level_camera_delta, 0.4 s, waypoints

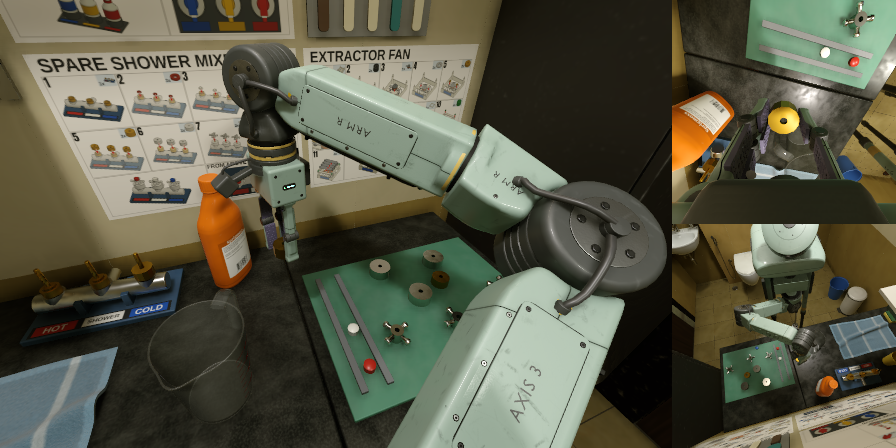R -84 297 377, 0 100 -1, 55 -1 -83, 36. Base. Head -13 34. Camera 488, 0 57 82, 100 0 0

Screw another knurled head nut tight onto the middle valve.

R351502508501449500489 E501500
